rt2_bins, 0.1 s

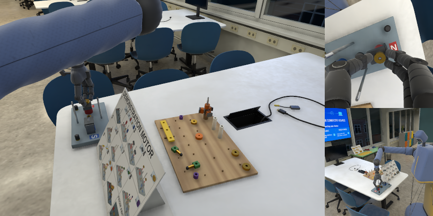R 701 69 99, 0 1 -100, 90 44 1, 29, tips 0 -26 176, 15 25 177, -15 25 178. Base. Camera 123 -710 650, 71 43 -56, 51 -86 -1

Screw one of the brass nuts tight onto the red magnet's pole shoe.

0 128 128 128 127 128 165 205 128 128 128 128 128 128 128 128 128 128 128 128
